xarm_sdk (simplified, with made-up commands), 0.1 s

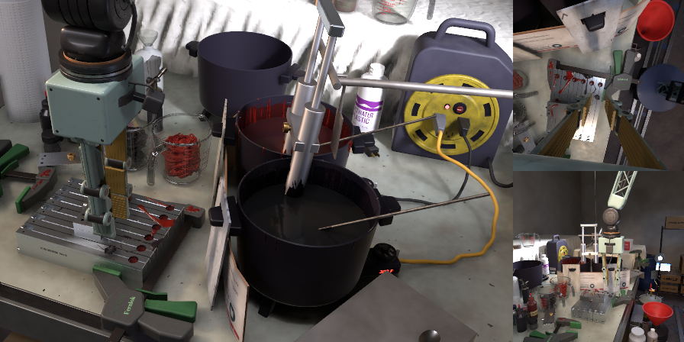R 640 53 135, 0 0 -100, -100 -7 0, 36. Camera 64 -324 701, 79 21 -58, 31 -95 8
arm.set_servo_cartesian([639.9, 53.2, 135.1, 179.8, -0.1, -86.0])
arm.set_gripper_position(173)

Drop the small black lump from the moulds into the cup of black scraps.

arm.set_servo_cartesian([640.3, 57.5, 123.1, 179.8, 0.0, -86.0])
